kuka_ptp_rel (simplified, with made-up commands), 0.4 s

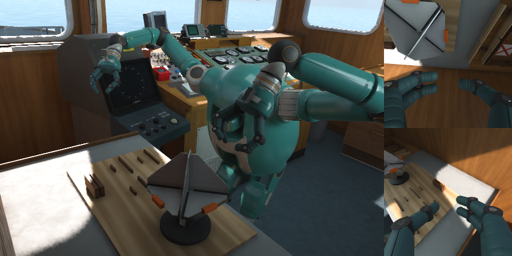R joints 72 125 -45 114 -38 41 -123, 496 -346 284, 61 48 -64, 62 -78 0, 30, tips 0 -24 146, 12 23 146, -12 23 146. L joints 124 97 -70 111 -83 79 129, 532 306 324, 56 -10 -82, 13 99 -4, 33, tips 0 26 130, 12 -24 130, -12 -24 130. Torso joints 413. Base. Camera 1001 649 625, -65 -64 -41, -72 69 5

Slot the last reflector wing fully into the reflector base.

R: GRIP(29.8)
L: PTP_REL {A1 2.45, A2 6.09, A3 4.30, A4 9.78, A5 -2.55, A6 -0.80, A7 5.50}
L: GRIP(33.3)
